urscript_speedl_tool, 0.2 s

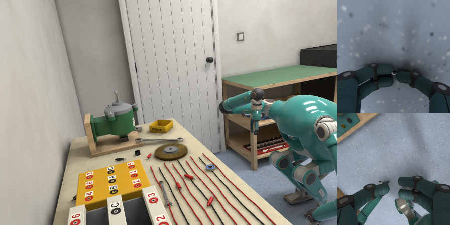R 438 602 1347, -9 100 -2, 18 4 98, 13, tips 0 -16 130, 12 15 131, -12 15 130. L 693 1283 1144, -1 100 0, -30 0 95, 4, tips 0 12 129, 12 -9 130, -12 -7 130. Base. Camera 1282, -3 29 96, 99 12 0

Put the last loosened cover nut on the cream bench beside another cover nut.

speedl(in_tool([0.000, 0.000, 0.000, 0.00, 0.00, 0.00]), a=5) # right
rq_move(227) # right
set_thumb([0.000, 0.000, 0.000]) # right
set_index([0.000, 0.000, 0.000]) # right
set_middle([0.000, 0.000, 0.000]) # right
speedl(in_tool([-0.004, -0.002, -0.019, 0.00, 0.00, 0.00]), a=5) # left
rq_move(255) # left
set_thumb([0.000, 0.000, 0.000]) # left
set_index([0.000, 0.000, 0.000]) # left
set_middle([0.000, 0.000, 0.000]) # left
set_base([0.000, 0.000, 0.00])
